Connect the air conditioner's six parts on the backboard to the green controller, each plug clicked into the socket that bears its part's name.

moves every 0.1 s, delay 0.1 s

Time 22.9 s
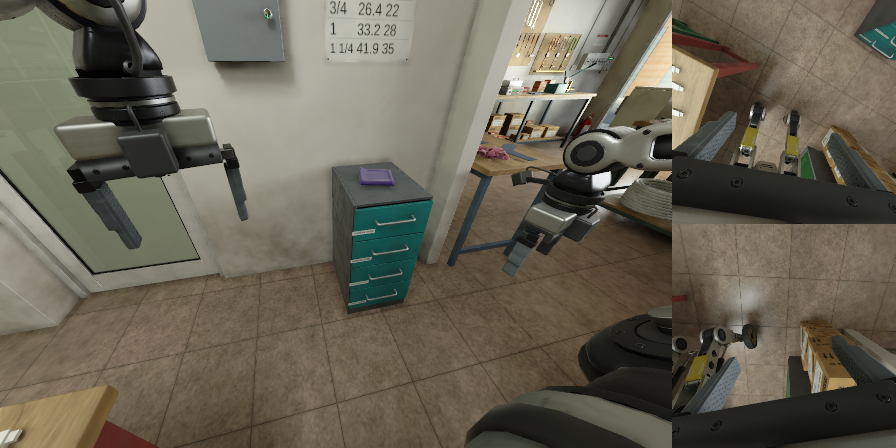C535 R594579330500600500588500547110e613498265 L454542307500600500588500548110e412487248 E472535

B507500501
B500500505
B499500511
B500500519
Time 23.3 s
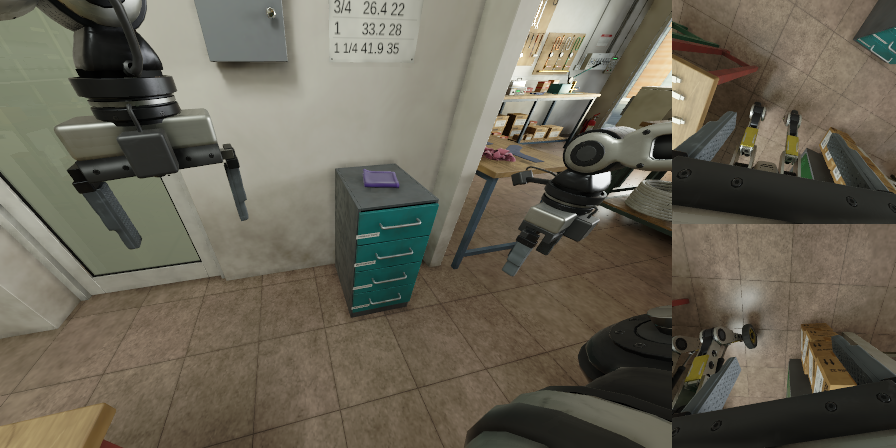C535 R594579330500600500588500547110e612498265 L454542307500600500588500548110e412487247 E472535

B500500528
R499500501 L499500500 B500500535
B501500542
B501500548
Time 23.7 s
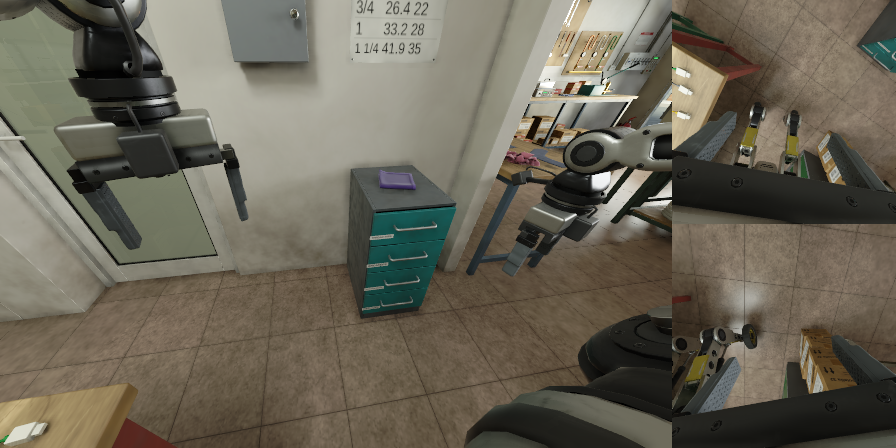C535 R594579330500600500588500547110e612498267 L454542307500600500588500548110e411487247 E472535

B500500555
B500500560
L500500499 B500500565
R499500500 L499500500 B500500570
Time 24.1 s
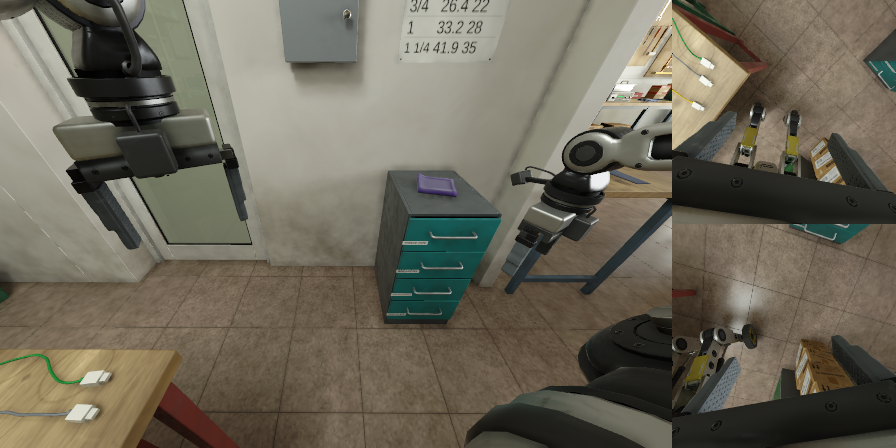C535 R593579330500600500588500548110e611498268 L454542307500600500588500548110e411487246 E472535

B500500574
B500500577
R500500500 B500500579
B500500581
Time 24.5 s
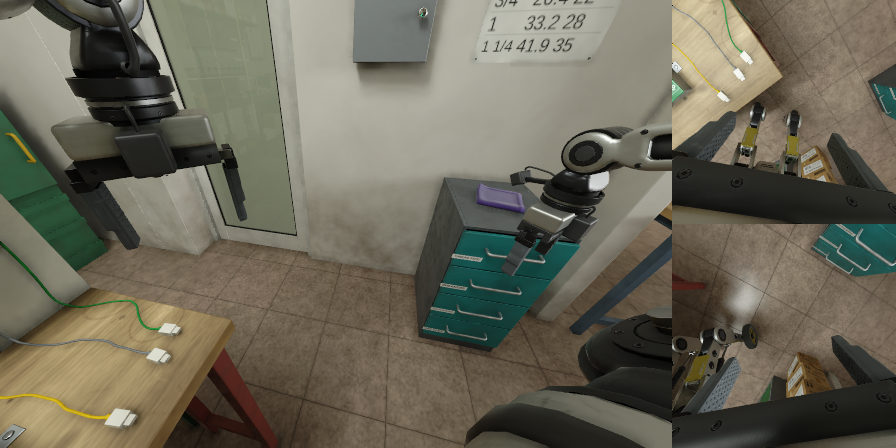C535 R593579330500600500588500548110e612498266 L454542306500600500588500548110e411487248 E472535

B500500582
B500500582
B500500581
R500500500 B500500580
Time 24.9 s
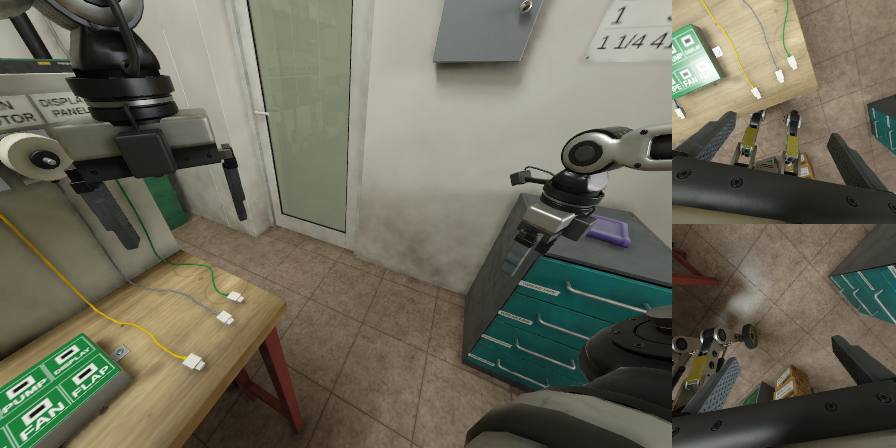C535 R593579330500600500588500548110e611499269 L454542306500600500588500548110e411487245 E472535

B500500579
B500500576
B500500572
B500500568
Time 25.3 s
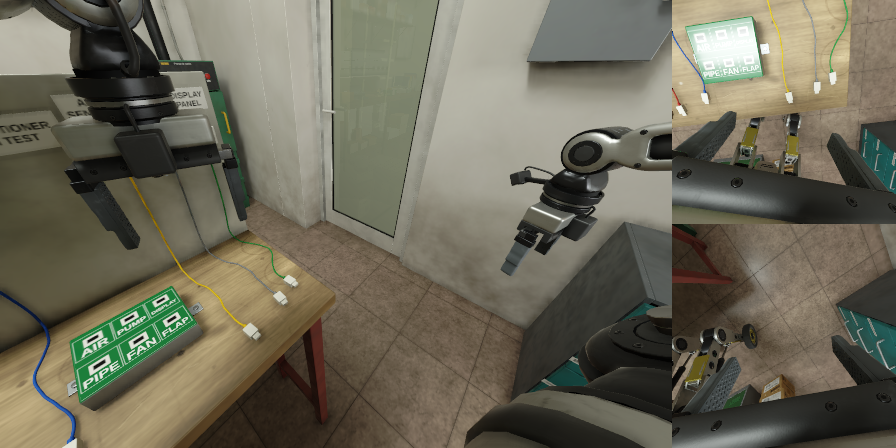C535 R593579330500600500588500547110e611499269 L454542306500600500588500548110e411487245 E472535

B500500563
B500500558
B500500552
B500500545
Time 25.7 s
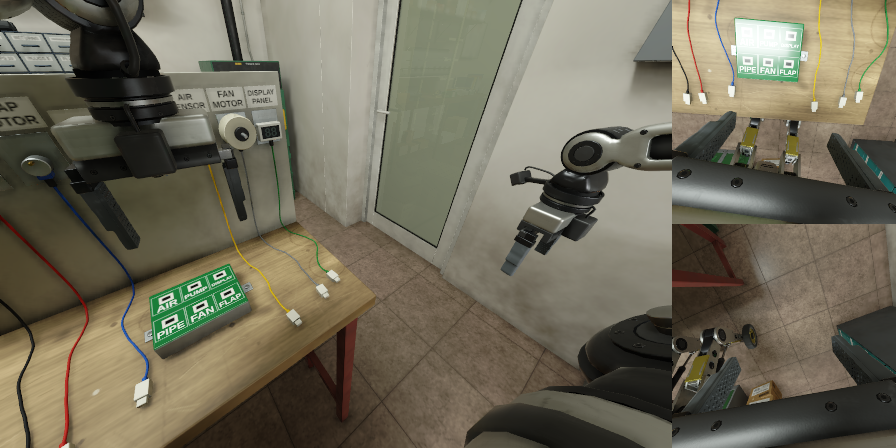C535 R593579330500600500588500547110e612499266 L454542306500600500588500548110e412487248 E472535

R501500500 L501500500 B500500538
B500500531
B500500524
B500500517
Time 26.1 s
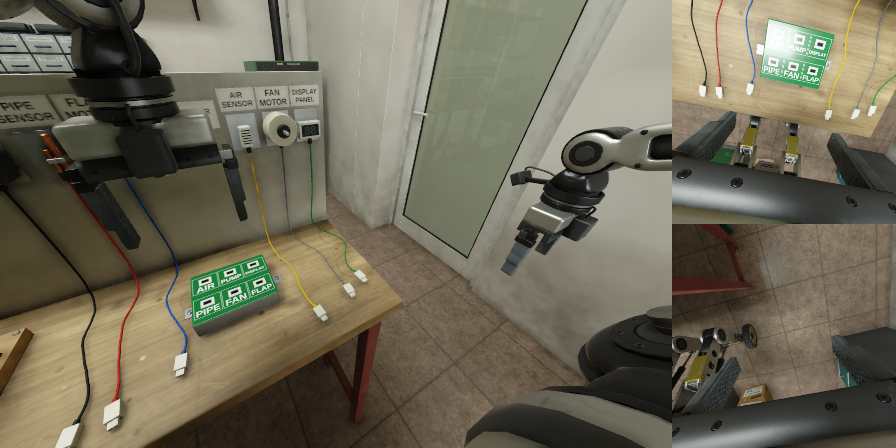C535 R593579330500600500588500548110e612499267 L454542307500600500588500548110e411487247 E472535

R501500499 L501500500 B500500509
hold
hold
hold
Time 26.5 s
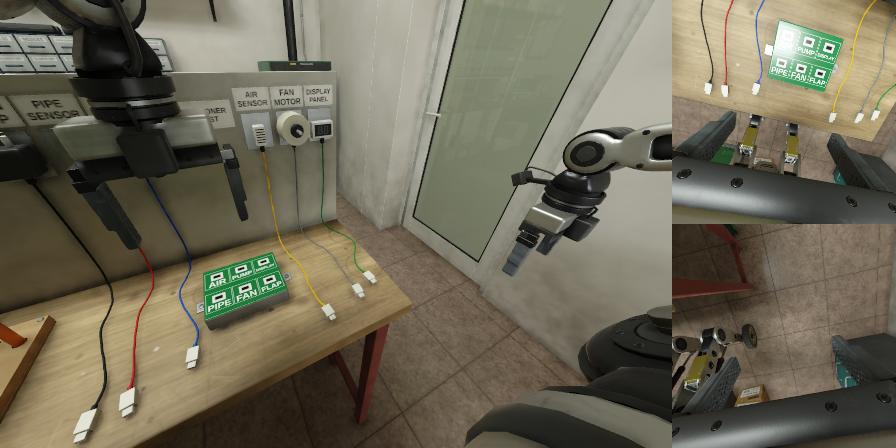C535 R594579330500600500588500547110e612498265 L454542307500600500588500548110e412487248 E472535

hold
E502500
E519502
E548505
E577508
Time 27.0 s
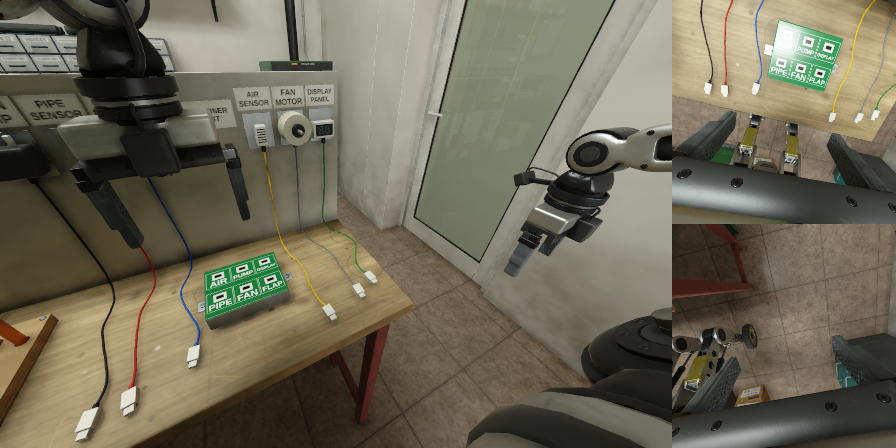C535 R596579328500600500589500546110e613498263 L456542307500600500589500546110e412487250 E473535

E591509
E582509
E554506
hold
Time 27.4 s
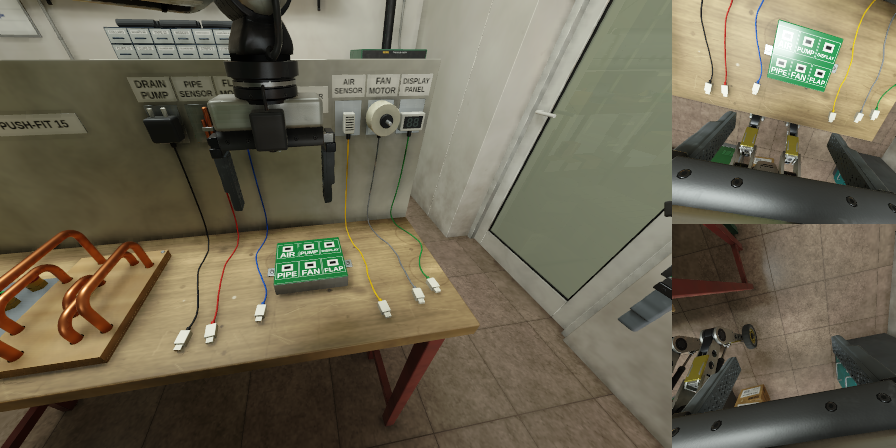C538 R624578291500600500599500513110e618498223 L485541318500600500599500513110e425486278 E493537

hold
hold
hold
hold
hold
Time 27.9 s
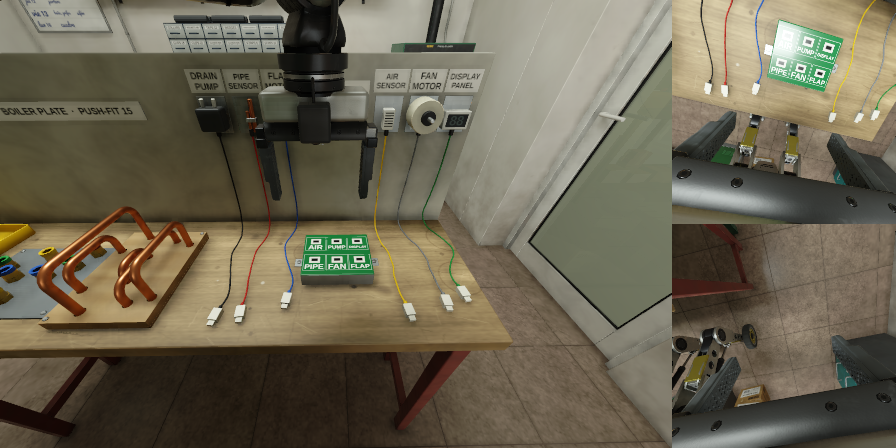C538 R629578279500600500600500504110e617497212 L493541319500600500600500504110e430486285 E498538

R500500500500500500460 L488511497497501500486
R500500500500500500460 L475522494493502500471
R499500500500500500460 L467528493488502500500
R500500500500500500463 L464530492485503501486
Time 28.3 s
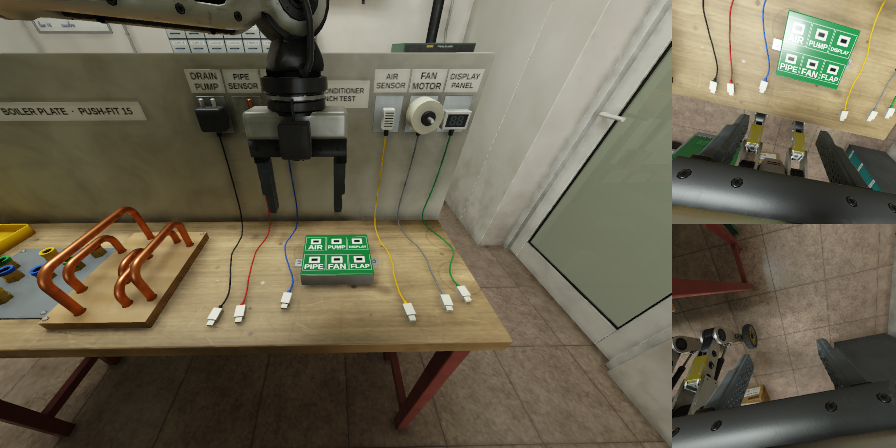C538 R629578279500600500600500504070e618497212 L486547317500600493600500502081e425489286 E498538

L463532491484503501500e477521504
L463533490484503501486
L462532490484504501500
L462532491484504501487
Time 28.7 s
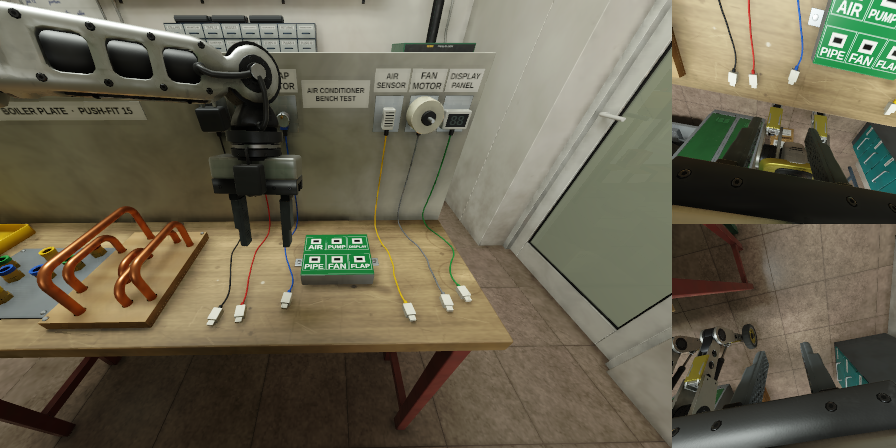C538 R629578279500600500600500504040e617497212 L472559314498596472600501498053e414498288 E498538

L463532492484503501500
L463532492485503501500e487523502
L464531491485503501500e490521502
L466530491486503501500e492521502
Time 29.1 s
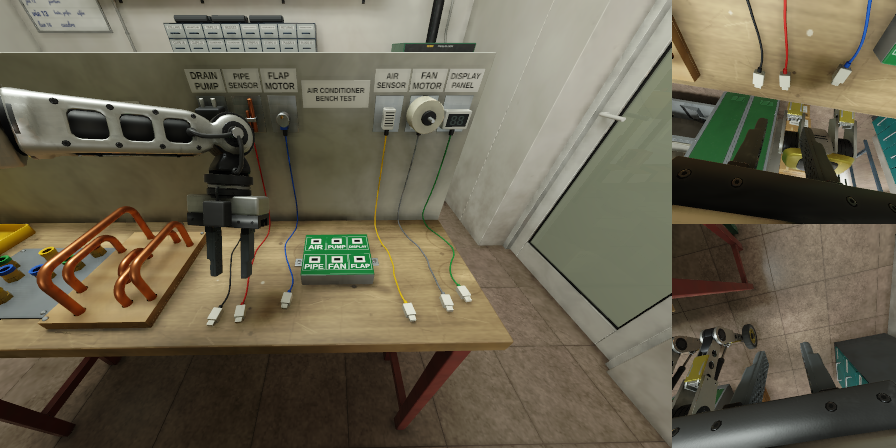C538 R629578279500600500600500504040e617497212 L454575309495585448600501492040e407509289 E498538

L471526493490503501500
L477520495493502500500
L487511497
hold
